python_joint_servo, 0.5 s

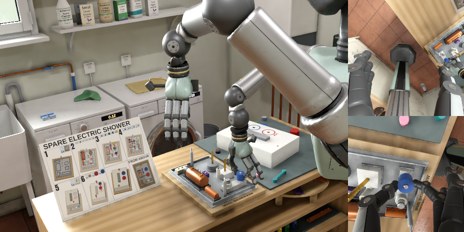R joints 75 76 -105 121 -67 -17 -17, 344 -371 80, -3 1 -100, -86 50 3, 23, tips 0 -22 144, 23 79 145, 0 19 146, -23 78 145. L joints 138 3 -117 94 -63 46 -89, 485 -28 438, 0 0 -100, 0 -100 0, 126, tips 0 76 145, 23 -74 147, 0 -74 147, -23 -74 147. Torso joints 910. Base. Camera 232 1002 903, 24 -89 -38, -97 -23 -6
right.servo_j([1.315, 1.324, -1.839, 2.119, -1.162, -0.289, -0.305])
right.gripper.move(0.023)
right.move_thumb(0.000, -0.022, 0.144)
right.move_index(0.023, 0.079, 0.145)
right.move_middle(0.000, 0.019, 0.146)
right.move_ring(-0.023, 0.078, 0.145)
left.servo_j([2.406, 0.055, -2.036, 1.646, -1.095, 0.801, -1.553])
left.gripper.move(0.126)
left.move_thumb(0.000, 0.076, 0.145)
left.move_index(0.023, -0.074, 0.147)
left.move_middle(0.000, -0.074, 0.147)
left.move_ring(-0.023, -0.074, 0.147)
torso.move(0.910)
base.move(0.000, 0.000, 0.000)

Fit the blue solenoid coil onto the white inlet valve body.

right.servo_j([1.300, 1.321, -1.844, 2.108, -1.141, -0.298, -0.317])
right.gripper.move(0.028)
right.move_thumb(0.000, -0.025, 0.145)
right.move_middle(0.000, 0.022, 0.147)
